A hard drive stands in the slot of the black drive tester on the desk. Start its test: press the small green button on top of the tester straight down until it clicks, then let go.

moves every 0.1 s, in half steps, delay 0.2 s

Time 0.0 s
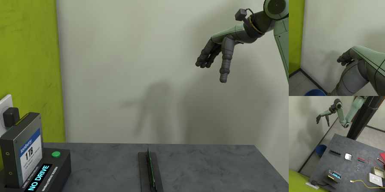C522 R556546437475597500469492595115t519487648i527625649m505626650r484626645e626564382

hold
Rt508504502i500504499m500501500
Rt544531501i502518492m500511498r500505499
Rt569567484i505534480m500527495r498514495
Rt559596460i506539471m500541486r496535482
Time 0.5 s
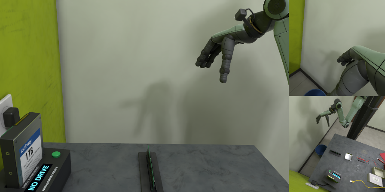C522 R556546437475597500469492595115t521488648i527626649m505626650r484626645e626564382

Rt512601444i505527477m501542476r495534480
Rt479573457m501522485r496528479
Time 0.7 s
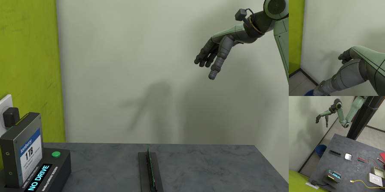C522 R556546437475597500469492595105t565517648i529643641m505639648r483632644e626564382

Rt478534479i501506493m501512489r498511490
Rt489508497i499502498m500504496
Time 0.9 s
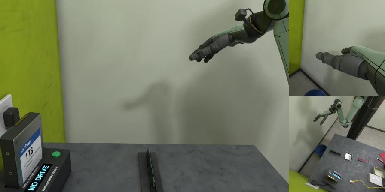C522 R556546437475597500469492595061t596587612i533664625m505670635r480659630e626564382

Rt496491509i492476519m499473517r500486511
Rt491474514i489434532m499415521r503436524
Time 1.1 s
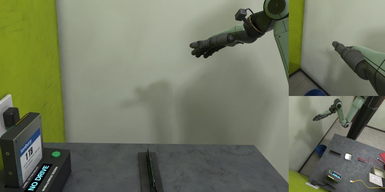C522 R556546437475597500469492595033t576620591i534667622m506678628r478670620e626564382

Rt479458512i491404524m501383481r507391495
Rt465449499i497424507m503411446r508401449
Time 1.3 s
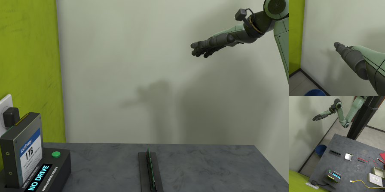C522 R556546437475597500469492595030t572619594i531662627m506674631r478667623e626564382

Rt467458494m502461451r504448439
Rt478474492i501488497
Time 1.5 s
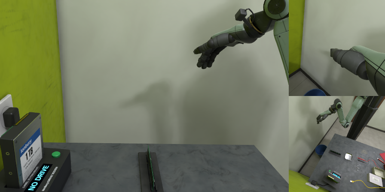C522 R556546437475597500469492595000t562596606i522603654m505591643r482600642e626564382

Rt489489496i500495499m500498492
Rt496497498i501495499r500500497
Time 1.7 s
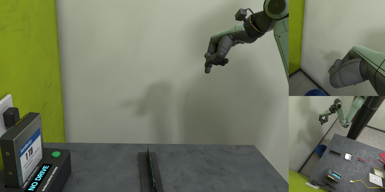C522 R556546437475597500469492595000t539565602i522565651m507554598r486548591e626564382

R490500487503496502500t498498498i501495499
R474502468509492504500
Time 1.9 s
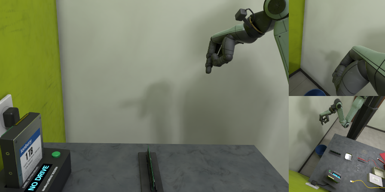C522 R556546437475597500469492595000t530556599i523563650m507552595r486548582e626564382

R456504445516486509500
R441504426520480513500
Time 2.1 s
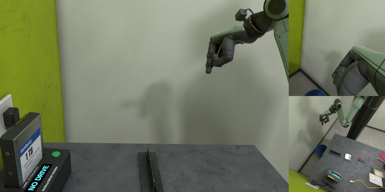C522 R556546436474597501468491594000t528554597i523559650m507552590r486548580e627564381

R432506417524478515500
R432508417525478516500
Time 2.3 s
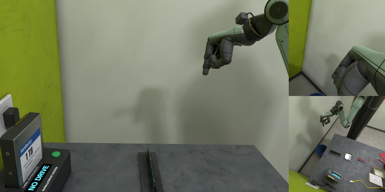C522 R551547431471596505464484592000t527553596i523558649m507552590r486548580e629566377

R432508417525476516500
R429508417524476515500
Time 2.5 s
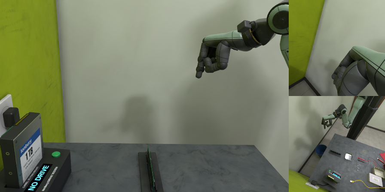C522 R543547422466593511458474587000t527553596i523557649m507552590r486548580e633567371

R429512417522476517500
R428512419522476517500
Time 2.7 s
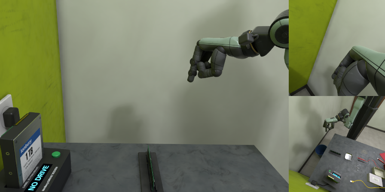C522 R535548413460590517452463580000t527553596i523557649m507552590r486548580e637568367

R429512422524476515500
R426512422524476515500
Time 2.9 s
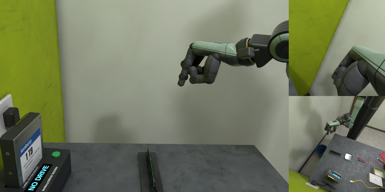C522 R527549404453586521448454572000t527553597i523557649m507552590r486548580e639569365

R426514422522476517500
R425514424524474518500
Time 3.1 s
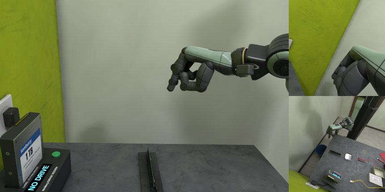C522 R519549395447581525444445562000t527553597i523557649m507552590r486548580e640569363

R422516427525474516500
R423518430524476515500
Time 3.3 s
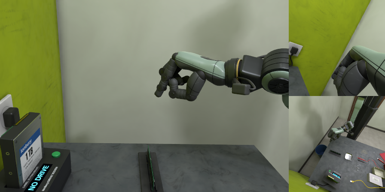C522 R511551387440576527443437552000t527553597i523557649m507552590r486548580e640569362

R420522433521476516500
R418524436521478516500
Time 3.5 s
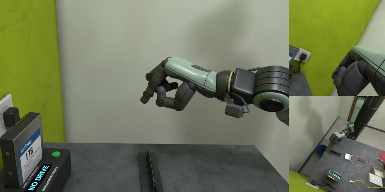C522 R502552378434569528442429540000t527553597i523557649m507552590r486548580e638568362

R415526440514484511500
R412528444
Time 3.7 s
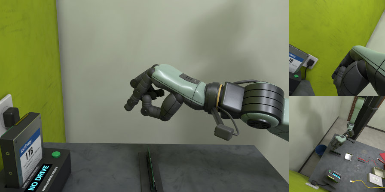C522 R493554371428563528443423528000t527553597i523557649m507552590r486548580e634568361

R414530458
R421532471500498500500
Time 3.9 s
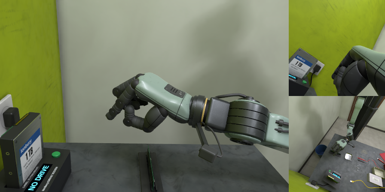C522 R486556366424559528445419521000t527553597i523557649m507552590r486548580e628566359

R437528488
R453524500
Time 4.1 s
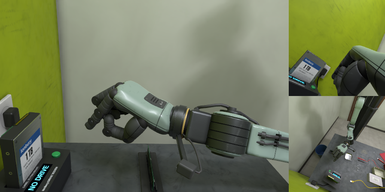C522 R474560359423558527445418519000t527553597i523557649m507552590r486548580e620564357

R471516506
R488508506
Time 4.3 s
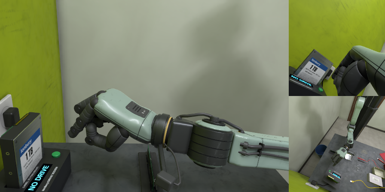C522 R468563357423558527445418518000t527553597i523557649m507552590r486548580e613561355

hold
hold
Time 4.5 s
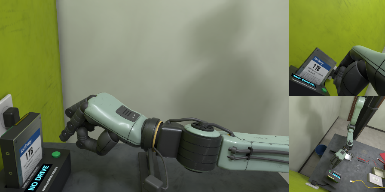C522 R463565357423558527445418518000t527553597i523557649m507552590r486548580e610559355

hold
hold
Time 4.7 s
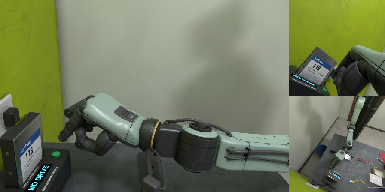C522 R463566357423558526445418519000t527553597i523557649m507552590r486548580e610559355

R491504506
R480510510
R475518514
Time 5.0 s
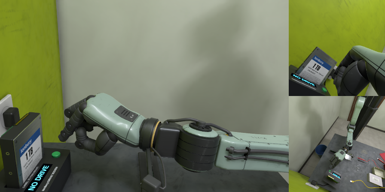C522 R463566357423558526445418519000t527553597i523557649m507552590r486548580e610559355

R475526514
R483524510
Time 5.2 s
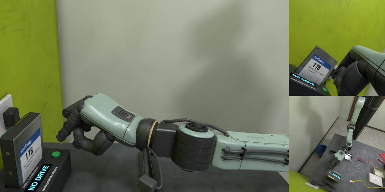C522 R461567358423558526445418519000t527553597i523557649m507552590r486548580e608558356

R492522504
R496522502
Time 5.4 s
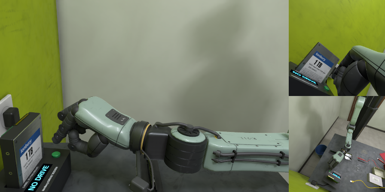C522 R458569359423558526445418519000t527553597i523557649m507552590r486548580e605557356

R499522502
R500520500
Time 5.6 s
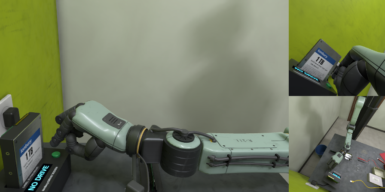C522 R457572360423558526445418519000t527553597i523557649m507552590r486548580e604556356

R500518500
R500516500
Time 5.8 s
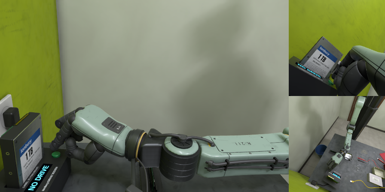C522 R456575360423558526445418519000t527553597i523557649m507552590r486548580e603556356

R500514500
R500512500
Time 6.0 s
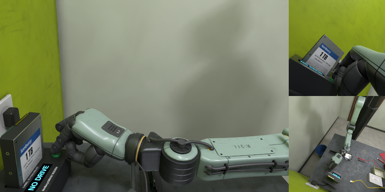C522 R456576360423558526445418519000t527553597i523557649m507552590r486548580e603555356

R500510500
Ri500498499
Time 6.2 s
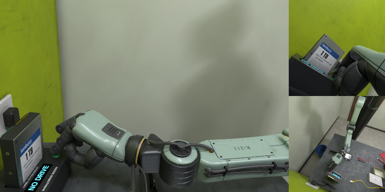C522 R457577360423558526446418519000t527553596i523559649m507552590r486548580e603555356

hold
R499506502i500497499
R499492502i500499500
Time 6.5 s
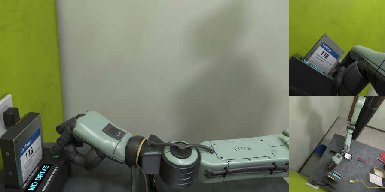C522 R457577360422557526446418519000t527553596i523560650m507552590r486548580e603555356

R502474501i500499500
R510450497i500498499
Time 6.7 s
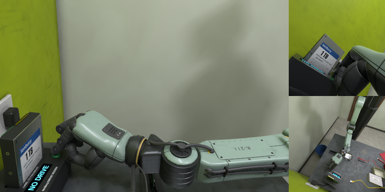C522 R457577360423558526446418519000t527553597i523558649m507552590r486548580e603555356

R523434492i500499500
R544430485i500501500
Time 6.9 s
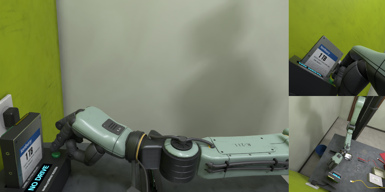C522 R457574360423558526445419519000t527553597i523558649m507552590r486548580e603556356

R561434478
R572440474
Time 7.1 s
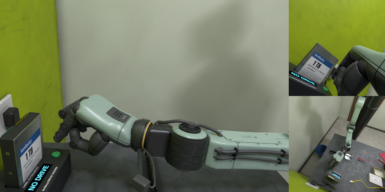C522 R460566359423558526445419519000t527552597i523557649m507552590r486548580e606557356

R575448473
R563462479
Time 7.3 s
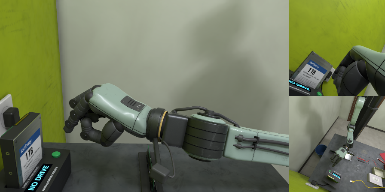C522 R468559356423558526445419519000t527553597i523557649m507552590r486548580e612560356

R545474486
R523488492
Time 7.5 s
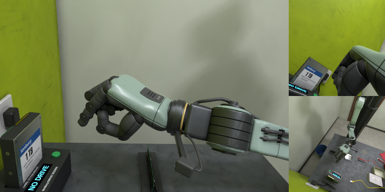C522 R476553354423558526445419519000t527553596i523558649m507552590r486548580e619563355

hold
hold
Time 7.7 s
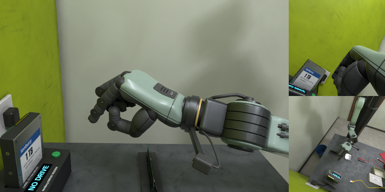C522 R480551352423558526445419519000t527553596i523558649m507552590r486548580e623564355

hold
hold
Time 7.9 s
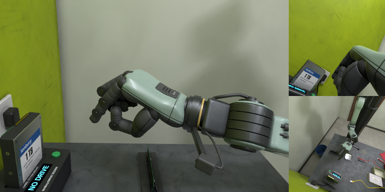C522 R480551352423558526445419519000t527553596i523558649m507552590r486548580e623565355

hold
hold
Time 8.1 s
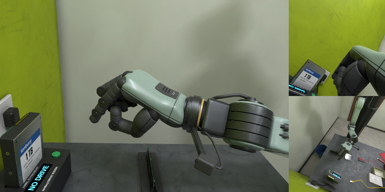C522 R480551352423558526445419519000t527553596i523558649m507552590r486548580e623565355

hold
hold
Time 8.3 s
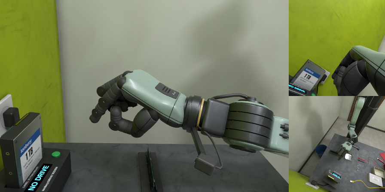C522 R480551352423558526445418519000t527553596i523558649m507552590r486548580e623565355

hold
hold
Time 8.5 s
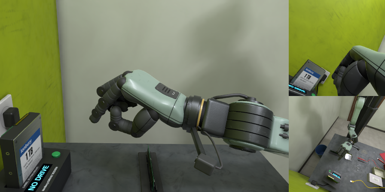C522 R480551352423558526445418519000t527553596i523558649m507552590r486548580e623565355

hold
hold
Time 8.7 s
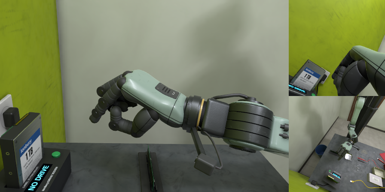C522 R480551352423558526445418519000t527553596i523558649m507552590r486548580e623565355

done
